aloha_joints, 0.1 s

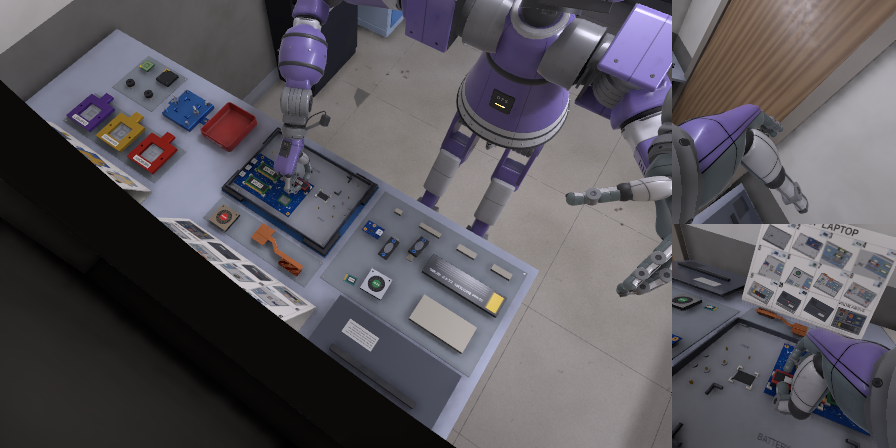R joints 11 80 -29 107 65 -20 34, 397 -338 27, 1 33 -94, 100 0 1, 9, tips 18 30 107, 18 62 108, 6 45 63, -10 43 56. L joints 85 49 -12 128 42 -101 120, 486 247 576, 79 -56 -24, -56 -82 5, 96, tips 15 12 123, 21 -106 124, 4 -106 125, -13 -107 122. Torso joints 501. Base. Camera 848 133 1089, -35 -28 -90, -58 81 -3
[1.475, 0.849, -0.218, 2.242, 0.735, -1.768, 2.089, 1.00, 0.015, 0.012, 0.123, 0.021, -0.106, 0.124, 0.004, -0.106, 0.125, -0.013, -0.107, 0.122, 0.186, 1.398, -0.501, 1.873, 1.142, -0.344, 0.585, 0.09, 0.018, 0.030, 0.107, 0.018, 0.062, 0.108, 0.006, 0.045, 0.063, -0.010, 0.043, 0.056, 0.501, 0.000, 0.000, 0.000]

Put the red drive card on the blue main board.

[1.475, 0.849, -0.218, 2.242, 0.735, -1.768, 2.089, 1.00, 0.015, 0.012, 0.123, 0.021, -0.106, 0.124, 0.004, -0.106, 0.125, -0.013, -0.107, 0.122, 0.176, 1.390, -0.498, 1.869, 1.116, -0.330, 0.597, 0.00, 0.018, 0.035, 0.104, 0.019, 0.055, 0.105, 0.006, 0.045, 0.063, -0.010, 0.043, 0.056, 0.501, 0.000, 0.000, 0.000]
